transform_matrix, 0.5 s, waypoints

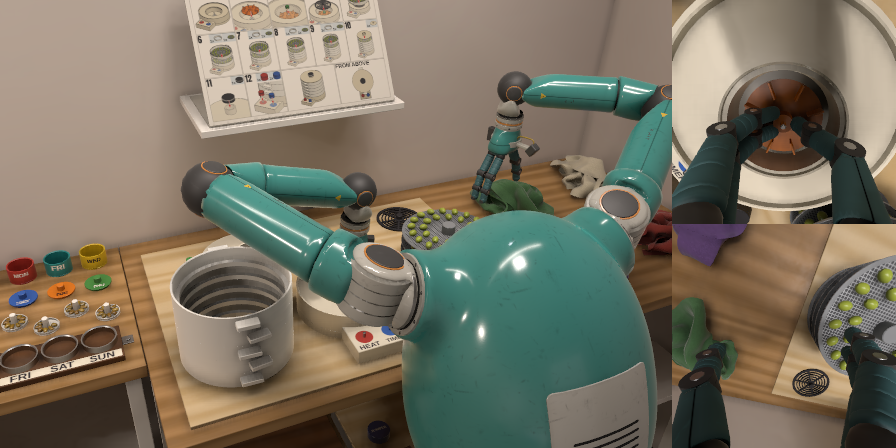R 431 -273 177, 1 0 -100, -34 94 0, 126, tips 0 -75 146, 12 74 147, -12 74 147. L 348 144 52, 1 6 -100, 94 -34 -1, 11, tips 0 16 145, 12 -13 146, -12 -13 146. Base. Camera -628 604 874, 78 -34 -52, -39 -92 1
right matrix: -0.942 -0.337 0.005 0.431 -0.337 0.942 0.001 -0.273 -0.005 -0.001 -1.000 0.177; gripper: 0.126; thumb: 0.000 -0.075 0.146; index: 0.012 0.074 0.147; middle: -0.012 0.074 0.147
left matrix: 0.342 0.940 0.008 0.348 0.938 -0.341 0.057 0.144 0.056 -0.012 -0.998 0.052; gripper: 0.011; thumb: 0.000 0.016 0.145; index: 0.012 -0.013 0.146; middle: -0.012 -0.013 0.146
base: 0.000 0.000 0.000

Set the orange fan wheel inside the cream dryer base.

right matrix: -0.942 -0.337 0.005 0.432 -0.337 0.942 0.001 -0.272 -0.005 -0.001 -1.000 0.177
left matrix: 0.342 0.940 0.007 0.347 0.938 -0.342 0.057 0.145 0.056 -0.013 -0.998 0.058; gripper: 0.016; thumb: 0.000 0.018 0.145; index: 0.012 -0.015 0.146; middle: -0.012 -0.016 0.146
